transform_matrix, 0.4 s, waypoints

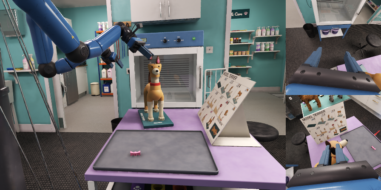R 611 25 371, 58 -49 -65, -64 -77 0, 18. L 490 403 304, 53 55 -65, 72 -70 0, 73. Base. Camera 286 -963 393, 26 94 -22, 96 -28 -4
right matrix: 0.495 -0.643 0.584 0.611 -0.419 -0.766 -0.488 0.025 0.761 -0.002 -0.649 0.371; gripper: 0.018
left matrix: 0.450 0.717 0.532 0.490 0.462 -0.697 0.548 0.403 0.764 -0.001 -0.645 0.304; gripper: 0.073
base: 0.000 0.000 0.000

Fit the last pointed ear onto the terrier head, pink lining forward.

right matrix: 0.499 -0.637 0.588 0.612 -0.414 -0.771 -0.483 0.025 0.761 -0.003 -0.648 0.355; gripper: 0.000
left matrix: 0.451 0.717 0.532 0.491 0.463 -0.697 0.548 0.404 0.764 -0.001 -0.646 0.304
